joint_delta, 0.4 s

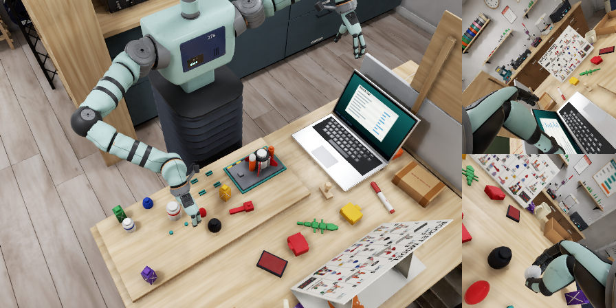R joints 66 75 -85 104 56 -54 91, 521 -333 102, 5 -1 -100, 99 -13 5, 16, tips 13 22 104, 17 52 105, 3 49 104. L joints 83 95 -47 110 123 -101 70, 438 339 440, 0 0 -100, -100 0 0, 81, tips 13 10 103, 18 -89 104, 3 -90 105. Torso joints 352. Base. Camera 1097 -550 1254, -51 32 -80, 56 83 -2

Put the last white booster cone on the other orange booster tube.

R571433490611524406542485t501511497i500491497m500498499 B500500500
